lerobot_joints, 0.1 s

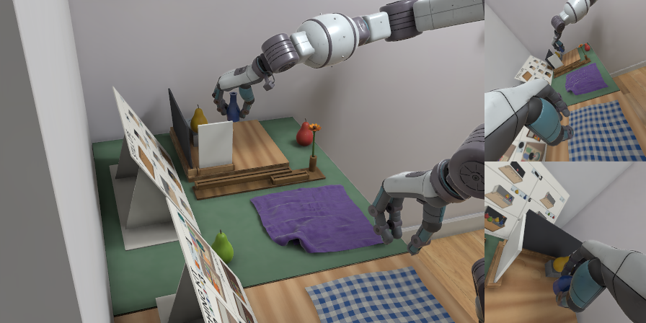R joints 78 44 -68 88 23 -72 55, 864 -316 148, 8 -27 -96, 98 -17 13, 35, tips 21 28 153, 30 83 154, 6 83 154. L joints 96 92 -92 129 91 -41 -18, 487 352 235, 0 0 -100, -64 77 0, 23, tips 22 -36 154, 30 -80 155, 6 -80 154. Torso joints 498. Base. Camera 705 1078 807, 8 -85 -51, -100 -10 1
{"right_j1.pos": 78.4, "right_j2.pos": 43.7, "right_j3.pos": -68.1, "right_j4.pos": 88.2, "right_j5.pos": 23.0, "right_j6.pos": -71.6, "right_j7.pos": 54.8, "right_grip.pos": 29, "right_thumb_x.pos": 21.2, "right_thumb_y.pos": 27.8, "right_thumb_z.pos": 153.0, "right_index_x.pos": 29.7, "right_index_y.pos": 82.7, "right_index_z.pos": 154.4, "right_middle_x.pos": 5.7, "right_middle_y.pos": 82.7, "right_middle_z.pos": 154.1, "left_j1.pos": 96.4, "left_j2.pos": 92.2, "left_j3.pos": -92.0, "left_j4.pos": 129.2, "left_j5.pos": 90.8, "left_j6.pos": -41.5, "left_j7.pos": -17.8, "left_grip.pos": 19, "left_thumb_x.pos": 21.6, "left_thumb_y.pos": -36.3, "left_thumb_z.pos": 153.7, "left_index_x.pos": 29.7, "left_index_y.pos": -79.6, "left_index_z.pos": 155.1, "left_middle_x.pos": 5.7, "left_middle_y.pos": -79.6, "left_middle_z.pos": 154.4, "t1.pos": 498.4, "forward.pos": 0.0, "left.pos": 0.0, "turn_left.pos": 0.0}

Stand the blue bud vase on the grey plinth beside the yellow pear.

{"right_j1.pos": 79.0, "right_j2.pos": 43.9, "right_j3.pos": -67.7, "right_j4.pos": 81.4, "right_j5.pos": 24.9, "right_j6.pos": -64.7, "right_j7.pos": 50.5, "right_grip.pos": 17, "right_thumb_x.pos": 21.8, "right_thumb_y.pos": 34.3, "right_thumb_z.pos": 151.9, "right_index_x.pos": 29.5, "right_index_y.pos": 78.0, "right_index_z.pos": 153.4, "right_middle_x.pos": 5.8, "right_middle_y.pos": 81.2, "right_middle_z.pos": 153.7, "left_j1.pos": 96.4, "left_j2.pos": 92.2, "left_j3.pos": -92.0, "left_j4.pos": 129.2, "left_j5.pos": 90.8, "left_j6.pos": -41.4, "left_j7.pos": -17.8, "left_grip.pos": 20, "left_thumb_x.pos": 21.7, "left_thumb_y.pos": -36.2, "left_thumb_z.pos": 153.7, "left_index_x.pos": 29.7, "left_index_y.pos": -79.7, "left_index_z.pos": 155.0, "left_middle_x.pos": 5.7, "left_middle_y.pos": -79.6, "left_middle_z.pos": 154.3, "t1.pos": 499.0, "forward.pos": 0.0, "left.pos": -0.1, "turn_left.pos": 0.0}
